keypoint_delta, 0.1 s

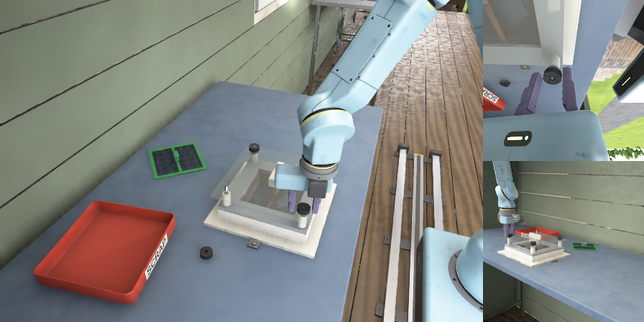R 140 488 527, 0 100 0, 99 0 -14, 35. Base. Camera 585, 0 58 81, 100 0 0

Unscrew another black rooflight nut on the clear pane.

R496500492511500524491500475 B500500500
